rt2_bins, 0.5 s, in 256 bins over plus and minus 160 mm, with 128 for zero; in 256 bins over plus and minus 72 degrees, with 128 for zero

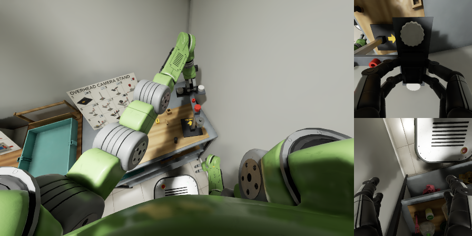R 216 -249 647, 0 0 -100, 0 100 0, 126, tips 18 -74 147, 18 74 147, -18 74 147, -18 -74 147. L 628 -163 1138, -3 -19 -98, 100 -2 -2, 36, tips 19 25 146, 18 -27 146, -18 -26 146, -18 26 146. Base. Head -7 59. Camera 101 -11 1660, 51 -7 -86, -13 -99 0

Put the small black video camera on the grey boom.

0 128 128 128 128 128 128 0 128 128 128 128 128 128 128 128 128 128 128 128 128 128 119 128 128 128 213 128 128 128 128 128 128 128 128 128 128 128 128 128 128 128 128 128
